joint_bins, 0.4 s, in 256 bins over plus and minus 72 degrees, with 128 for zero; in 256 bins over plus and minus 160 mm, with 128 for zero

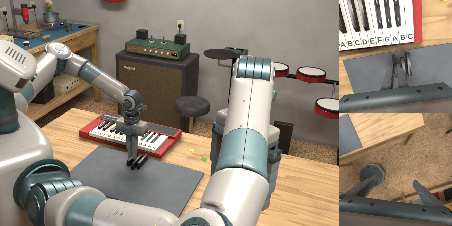R joints 165 72 -128 110 -58 115 -142, 387 -480 1272, 0 0 -100, 0 -100 0, 128. L joints 107 40 -126 104 -83 63 85, 598 258 899, 0 0 -100, 47 -88 0, 11. Torso joints 710. Base. Camera -162 -900 1776, 57 69 -44, 78 -63 2

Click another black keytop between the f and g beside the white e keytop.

128 128 128 128 128 128 128 255 134 129 131 127 134 135 124 0 128 128 128 128
